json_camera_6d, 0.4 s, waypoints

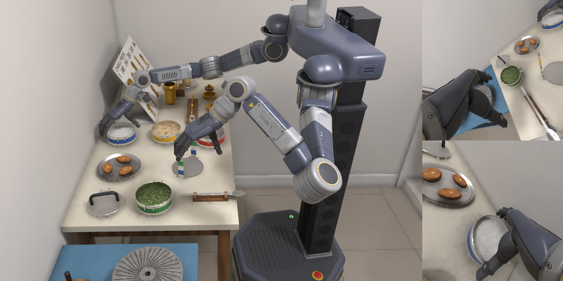R -371 -36 1571, -3 84 54, -84 27 -47, 96, tips 15 -29 113, 21 122 114, 4 123 115, -13 123 111, -29 119 90. L -35 33 1108, 0 83 56, 100 -4 5, 96, tips 15 12 123, 21 -106 124, 4 -106 125, -13 -107 122, -28 -104 102. Base. Camera 883, -1 -83 -56
{"right": {"position": [-0.371, -0.036, 1.571], "rotation": [0.547, 0.464, -0.697, -0.837, 0.274, -0.474], "gripper": 0.096, "thumb": [0.015, -0.029, 0.113], "index": [0.021, 0.122, 0.114], "middle": [0.004, 0.123, 0.115], "ring": [-0.013, 0.123, 0.111], "little": [-0.029, 0.119, 0.090]}, "left": {"position": [-0.035, 0.033, 1.108], "rotation": [-0.057, -0.558, 0.828, 0.998, -0.035, 0.045], "gripper": 0.096, "thumb": [0.015, 0.012, 0.123], "index": [0.021, -0.106, 0.124], "middle": [0.004, -0.106, 0.125], "ring": [-0.013, -0.107, 0.122], "little": [-0.028, -0.104, 0.102]}, "base": [0.000, 0.000, 0.000]}

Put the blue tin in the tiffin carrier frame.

{"right": {"position": [-0.371, -0.037, 1.568], "rotation": [0.544, 0.467, -0.698, -0.839, 0.268, -0.474], "gripper": 0.096, "thumb": [0.015, -0.029, 0.114], "index": [0.021, 0.122, 0.114], "middle": [0.004, 0.123, 0.115], "ring": [-0.013, 0.123, 0.111], "little": [-0.028, 0.119, 0.091]}, "left": {"position": [-0.034, 0.033, 1.107], "rotation": [-0.057, -0.558, 0.828, 0.998, -0.036, 0.045], "gripper": 0.096, "thumb": [0.015, 0.012, 0.123], "index": [0.021, -0.106, 0.124], "middle": [0.004, -0.106, 0.125], "ring": [-0.013, -0.107, 0.122], "little": [-0.028, -0.104, 0.102]}, "base": [0.000, 0.000, 0.000]}
